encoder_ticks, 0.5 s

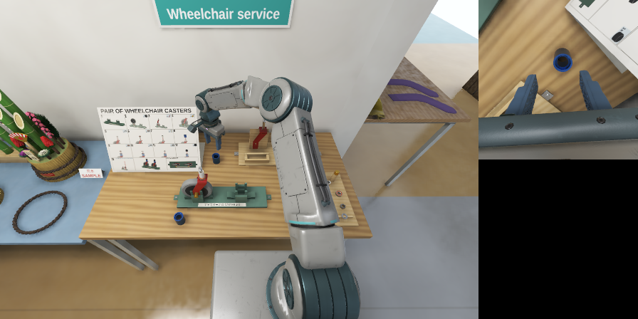R joints -3 60 39 74 -39 60 88, 629 264 132, -1 0 -100, 64 77 0, 53. Torso joints 602. Base. Head 0 51. Camera 0 150 800, 63 0 -78, 0 -100 0
2010,2732,2495,2890,1603,2728,3047,53,602,0,0,2048,2048,2628

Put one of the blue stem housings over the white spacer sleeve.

1993,2802,2469,2849,1577,2689,3045,53,601,0,0,2048,2048,2628
